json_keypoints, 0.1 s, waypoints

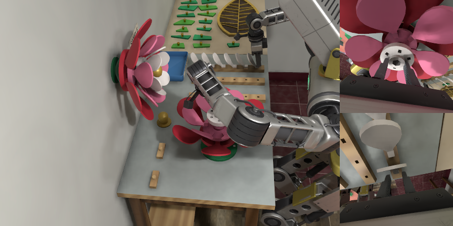R 307 -405 53, -15 -1 -99, 13 -99 -1, 30. L 389 102 198, -27 -21 -94, 61 -79 0, 41. Base. Camera 209 1012 1086, 27 -67 -69, -95 -28 -10
{"right": {"points": [324.9, -404.0, 171.1, 303.3, -380.4, 52.7, 309.8, -430.4, 52.3]}, "left": {"points": [421.3, 127.3, 311.2, 407.3, 78.2, 198.4, 369.9, 126.5, 198.5]}, "base": [0.0, 0.0, 0.000]}

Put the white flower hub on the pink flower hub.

{"right": {"points": [325.0, -403.3, 171.5, 303.5, -379.7, 53.2, 310.0, -429.7, 52.7]}, "left": {"points": [425.8, 124.4, 306.5, 409.7, 78.1, 193.7, 376.6, 120.8, 193.8]}}
